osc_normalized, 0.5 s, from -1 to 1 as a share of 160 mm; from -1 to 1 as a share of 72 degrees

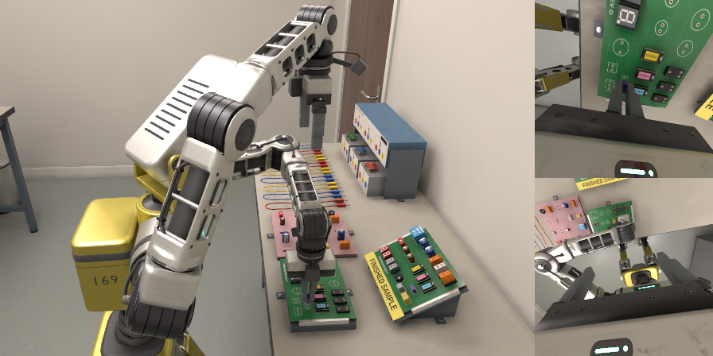R 337 52 476, 0 0 -100, 0 -100 0, 110. L 354 42 53, 1 0 -100, 100 -5 1, 8. Base. Camera 149 -753 793, 11 88 -46, 99 -12 1

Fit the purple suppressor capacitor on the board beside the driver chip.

[0.000, 0.000, 0.000, 0.000, 0.000, 0.000, -1.00, 0.000, -0.001, -0.046, 0.000, 0.000, 0.000, 1.00, 0.000, 0.000, 0.000]
